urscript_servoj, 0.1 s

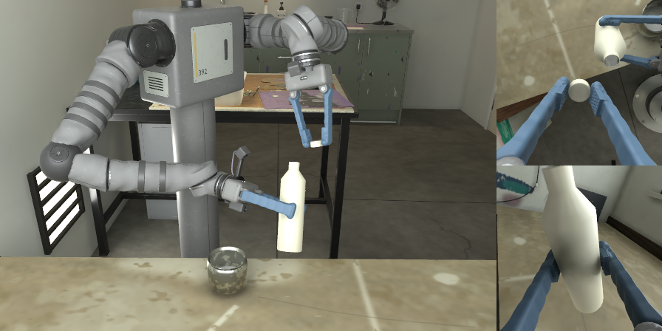R joints 10 55 -45 119 119 49 57, 578 -268 194, 99 12 -7, 14 -88 45, 49. L joints 91 -4 -80 75 -141 105 140, 573 -173 331, 31 -16 -94, -95 -12 -29, 28. Camera 1038 -1008 681, -57 72 -40, 78 62 0
servoj([0.1681, 0.9639, -0.7843, 2.0699, 2.0757, 0.8512, 0.9975]) # right
rq_move(155) # right
servoj([1.5859, -0.0729, -1.3899, 1.3082, -2.4624, 1.8403, 2.4434]) # left
rq_move(197) # left

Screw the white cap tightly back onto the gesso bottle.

servoj([0.1457, 0.7204, -0.7821, 1.9036, 1.8771, 0.8348, 1.1721]) # right
rq_move(166) # right
servoj([1.5201, -0.0234, -1.3629, 1.4177, -2.4873, 1.8452, 2.5851]) # left
rq_move(217) # left
